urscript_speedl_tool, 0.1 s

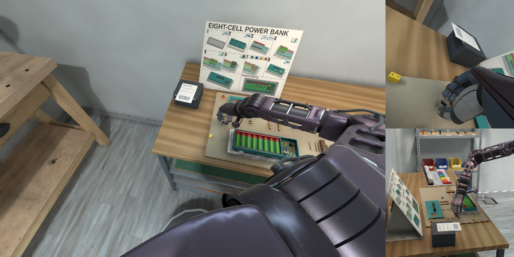R 134 575 417, -1 100 0, -63 0 77, 16, tips 13 25 105, 20 53 105, 5 53 105, -8 33 55, -18 32 50. Base. Camera 613, 0 84 55, 100 0 0

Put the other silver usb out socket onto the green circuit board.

speedl(in_tool([0.000, 0.000, 0.000, 0.00, 0.00, 0.00]), a=5)
rq_move(204)
set_thumb([0.000, 0.000, 0.000])
set_index([0.000, 0.000, 0.000])
set_middle([0.000, 0.000, 0.000])
set_ring([0.000, 0.000, 0.000])
set_little([0.000, 0.000, 0.000])
set_base([0.000, 0.000, 0.00])
